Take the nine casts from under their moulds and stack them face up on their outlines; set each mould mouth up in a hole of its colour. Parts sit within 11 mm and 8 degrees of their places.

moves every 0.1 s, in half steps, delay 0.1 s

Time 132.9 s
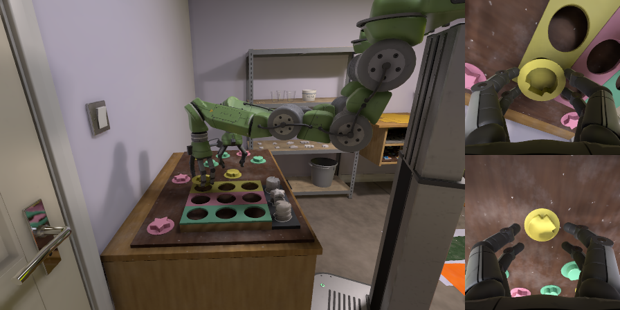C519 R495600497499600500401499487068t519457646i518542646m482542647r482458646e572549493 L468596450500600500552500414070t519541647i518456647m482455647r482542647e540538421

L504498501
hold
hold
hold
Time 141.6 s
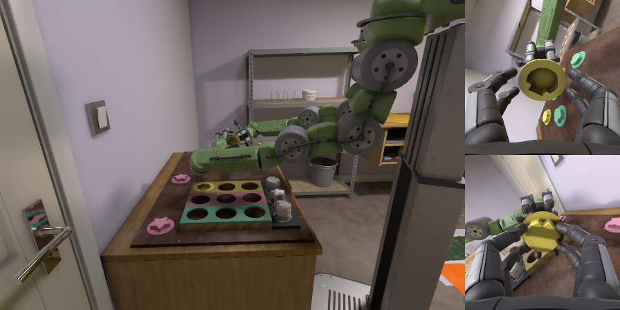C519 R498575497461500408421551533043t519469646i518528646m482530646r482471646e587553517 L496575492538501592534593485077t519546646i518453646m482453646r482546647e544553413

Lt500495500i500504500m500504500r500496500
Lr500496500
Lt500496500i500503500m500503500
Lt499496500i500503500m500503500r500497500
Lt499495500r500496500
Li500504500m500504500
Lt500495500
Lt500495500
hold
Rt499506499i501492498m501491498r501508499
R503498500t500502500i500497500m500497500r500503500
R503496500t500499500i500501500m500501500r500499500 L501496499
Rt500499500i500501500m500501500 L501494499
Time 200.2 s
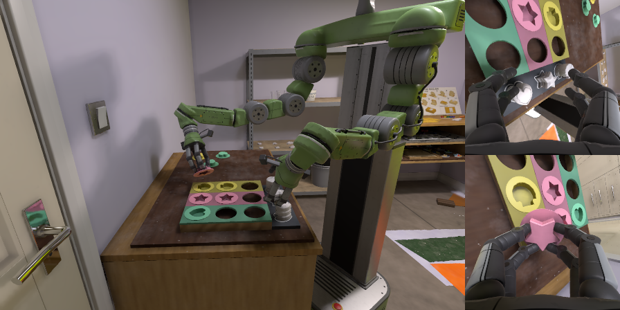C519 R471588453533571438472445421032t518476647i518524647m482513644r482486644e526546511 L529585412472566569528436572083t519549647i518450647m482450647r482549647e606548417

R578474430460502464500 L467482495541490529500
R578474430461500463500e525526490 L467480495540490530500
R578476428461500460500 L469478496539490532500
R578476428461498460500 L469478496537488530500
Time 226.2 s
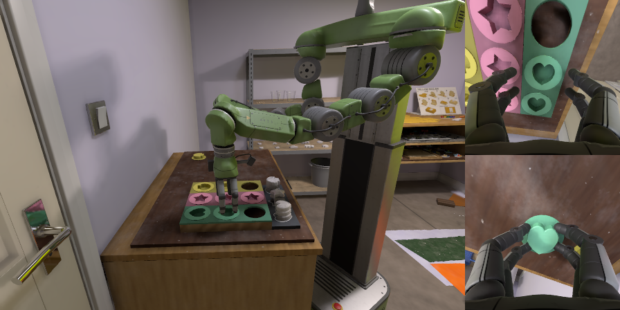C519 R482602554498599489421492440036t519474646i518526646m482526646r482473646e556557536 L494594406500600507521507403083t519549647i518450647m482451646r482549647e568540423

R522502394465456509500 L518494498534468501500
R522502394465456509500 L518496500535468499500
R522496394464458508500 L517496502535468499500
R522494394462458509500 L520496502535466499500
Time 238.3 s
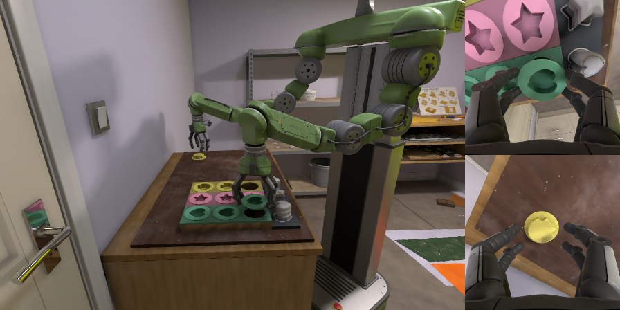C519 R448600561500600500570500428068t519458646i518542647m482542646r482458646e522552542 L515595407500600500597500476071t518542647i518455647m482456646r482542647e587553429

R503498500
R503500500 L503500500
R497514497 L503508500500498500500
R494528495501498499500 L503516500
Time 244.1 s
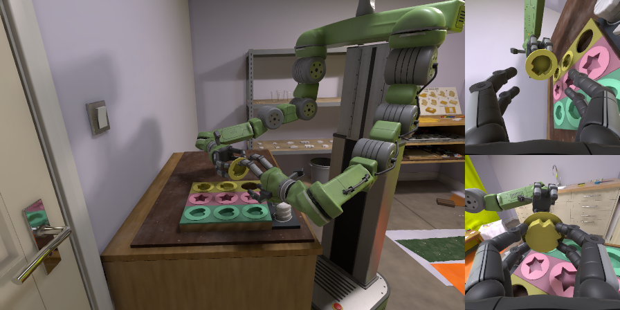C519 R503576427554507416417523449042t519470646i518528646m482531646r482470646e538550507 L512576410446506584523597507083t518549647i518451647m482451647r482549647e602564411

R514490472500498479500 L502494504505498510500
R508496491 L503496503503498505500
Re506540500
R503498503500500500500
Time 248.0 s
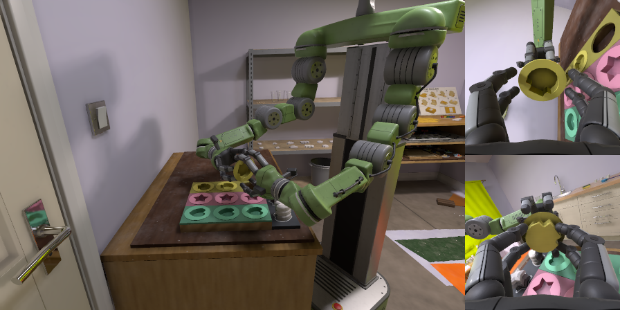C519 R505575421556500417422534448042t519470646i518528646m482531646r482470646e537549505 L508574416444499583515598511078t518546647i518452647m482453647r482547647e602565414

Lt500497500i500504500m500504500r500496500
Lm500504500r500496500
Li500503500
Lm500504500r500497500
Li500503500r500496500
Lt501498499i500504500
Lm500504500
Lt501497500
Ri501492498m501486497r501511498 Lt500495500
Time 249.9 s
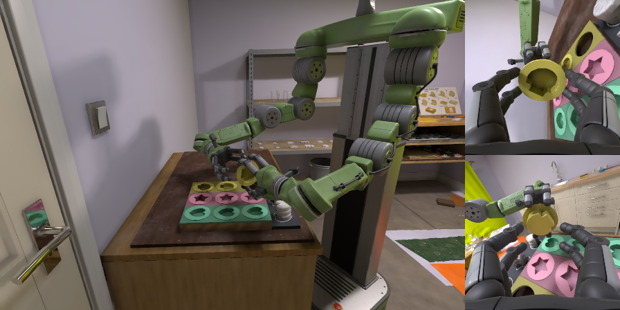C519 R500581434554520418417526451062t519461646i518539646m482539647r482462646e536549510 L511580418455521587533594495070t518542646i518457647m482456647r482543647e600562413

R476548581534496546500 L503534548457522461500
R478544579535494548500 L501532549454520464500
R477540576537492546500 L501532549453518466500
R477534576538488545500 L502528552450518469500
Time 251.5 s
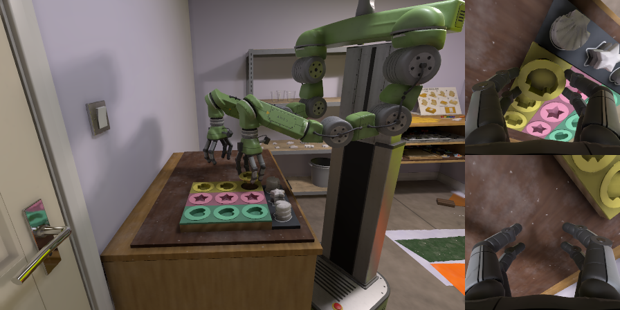C519 R481592492500600500431500428064t519460646i518540646m482540647r482460646e551550516 L513595452500600500551500414069t518542647i518456647m482456647r482543647e587553448

hold
hold
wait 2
R504498498
R505498497
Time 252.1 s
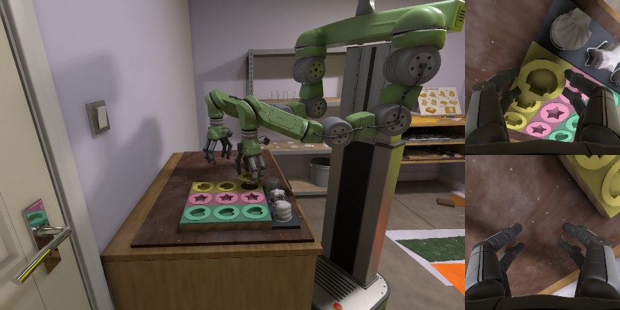C519 R481591492500600500431500428064t519460646i518540646m482540647r482460646e551550516 L513595452500600500551500414069t518542647i518456647m482456647r482543647e587554448

R504498496 L504498498
L504498498
hold
hold
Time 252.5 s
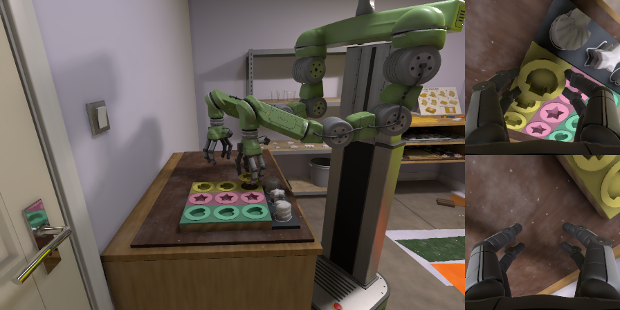C519 R481591491500600500431500428064t519460646i518540646m482540647r482460646e551549516 L513595452500600500551500414069t518542647i518456647m482456647r482543647e588554447

L504508498500502500500
L504518498
L504522498499502501500
L504518498499502501500
L504516498
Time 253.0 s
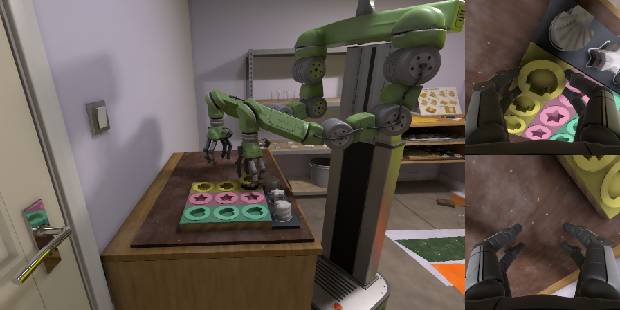C519 R481591491500600500431500428064t519460646i518540646m482540647r482460646e551549516 L514599452500600500550500413069t518542647i518456647m482456647r482543647e589556447

L503512500
L503508500
L503504500
hold
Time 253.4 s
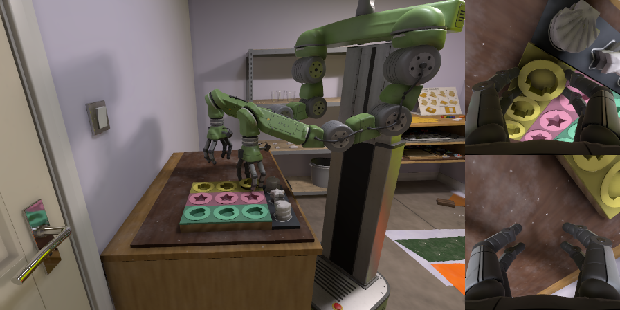C519 R481591491500600500431500428064t519460646i518540646m482540647r482460646e551549516 L514602452500600500549499413069t518542647i518456647m482456647r482543647e589557447

L503500500
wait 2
Lt501500500i500503500m500502500r500498500
Li500501500m500501500r500499500
Lt499500500i500499500m500499500r500501500
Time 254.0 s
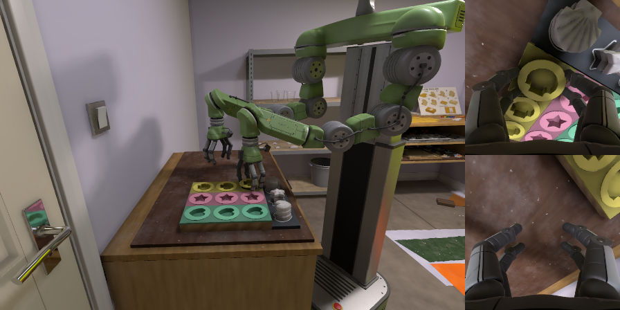C519 R481591491500600500431500428064t519460646i518540646m482540647r482460646e551549516 L514602452500600500549500413070t518542647i518456647m482456647r482543647e589557447

Lt499501500i500498500m500498500r500501500
Lt499502500i500498500m500498500r500502500
Lt500503500i500497500m500497500r500503500
Lt500506500i500495500m500495500r500506500
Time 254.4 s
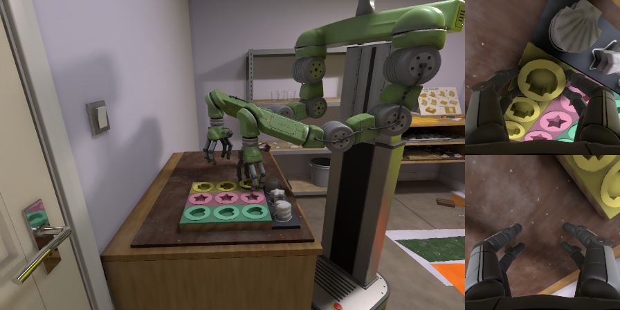C519 R481591491500600500431500428064t519460646i518540646m482540647r482460646e551549516 L514602452500600500549500413074t517544647i518454647m482454647r482544647e589557447

L503492497t501505500i500497500m500497500
L505466488r500506500
L509440475500498500500r500502500
L518444444e509460478
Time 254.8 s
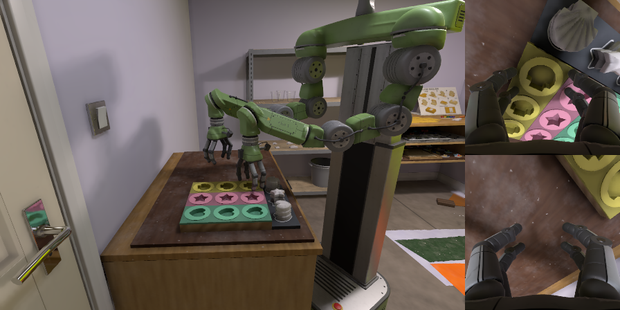C519 R481591491500600500431500428064t519460646i518540646m482540647r482460646e551549516 L514598450500600500549500413082t518549647i518451647m482450647r482549647e589554447

L526466414500496500500
L531486396500496500500
L532498392500496500500
L531498391500494500500
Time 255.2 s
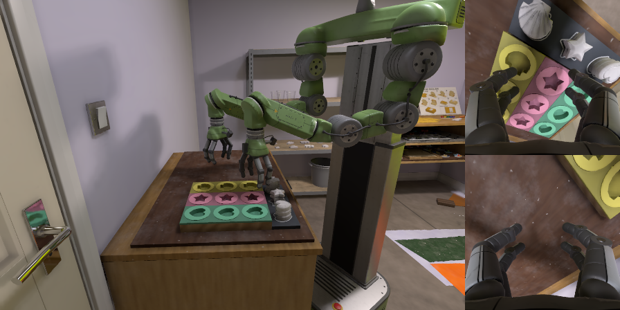C519 R481591491500600500431500428064t519460646i518540646m482540647r482460646e551549516 L519591432500600500552500414082t518549647i518451647m482450647r482550647e593551439

L531498393
L531498393500496500500
L532498395499496499500
L534500393499494499500
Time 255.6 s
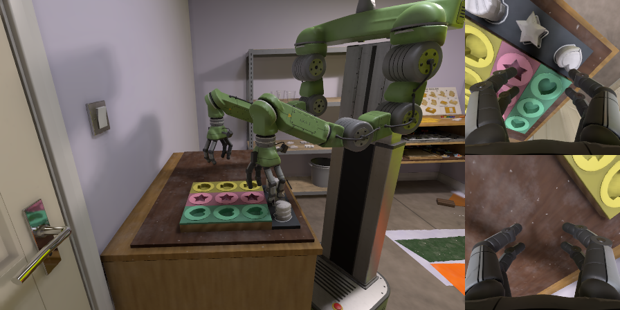C519 R481591491500600500431500428064t519460646i518540646m482540647r482460646e551549516 L525591410500600501555501416082t518549647i518451647m482450647r482550647e596552430

L531498393
L531498393499496501500
R503498500 L530498398499494501500
L526500411
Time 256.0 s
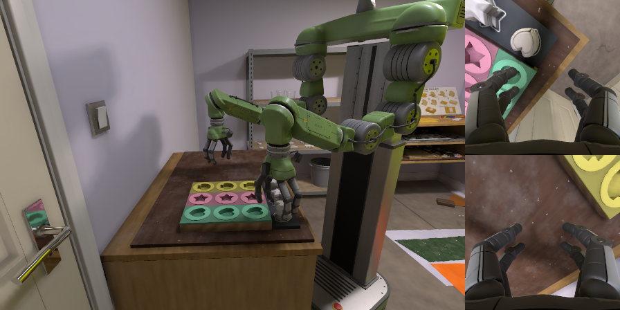C519 R481591491500600500431500428064t519460646i518540646m482540647r482460646e552549516 L531591387500600501557501418082t518549647i518451647m482450647r482550647e596551421

L520498429
L515498460499498499500
hold
hold
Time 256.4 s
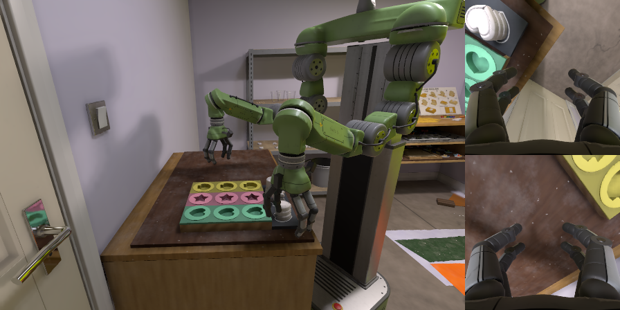C519 R481591491500600500431500428064t519460646i518540646m482540647r482460646e552549516 L534592375500600501559501419082t518549647i518451647m482450647r482550647e596550416

hold
hold
hold
L500500503
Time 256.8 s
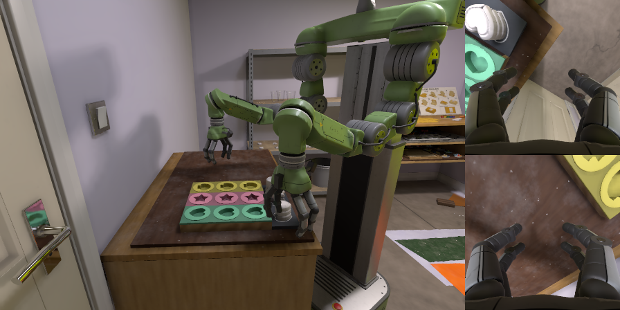C519 R481591491500600500431500428064t519460646i518540646m482540647r482460646e552549516 L534591375500600500559500419082t518549647i518451647m482450647r482550647e596550416

hold
L500498503
hold
hold
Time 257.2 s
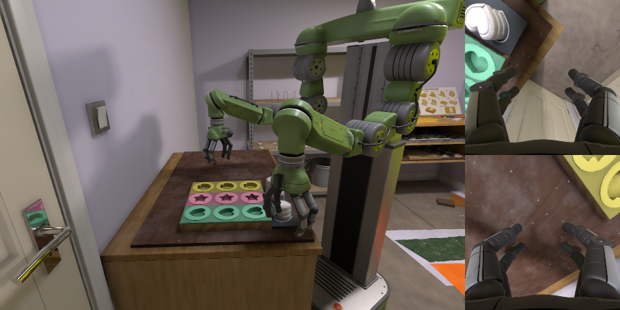C519 R481591491500600500431500428064t519460646i518540646m482540647r482460646e552549516 L534592375500600500559500419082t518549647i518451647m482450647r482550647e596550416

hold
hold
hold
hold
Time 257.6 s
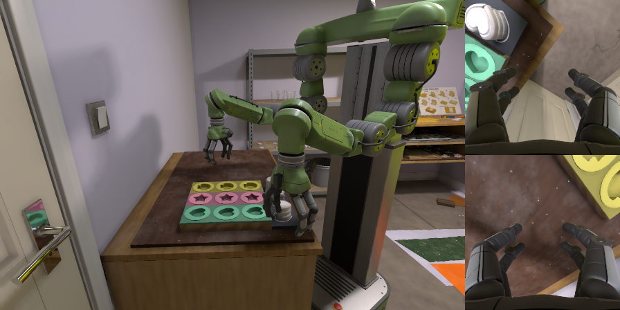C519 R481591491500600500431500428064t519460646i518540646m482540647r482460646e552549516 L534592375500600500559500419082t518549647i518451647m482450647r482550647e596550416

hold
hold
hold
hold
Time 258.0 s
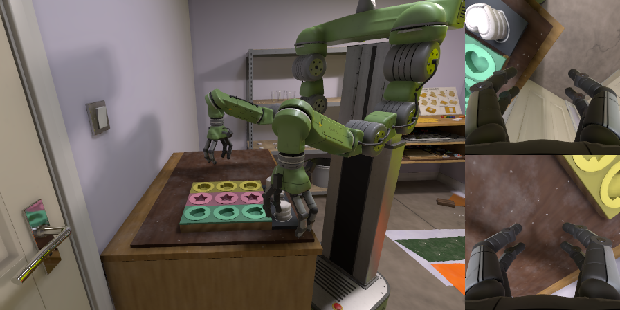C519 R481591491500600500431500428064t519460646i518540646m482540647r482460646e552549516 L534592375500600500559500419082t518549647i518451647m482450647r482550647e596550416

done
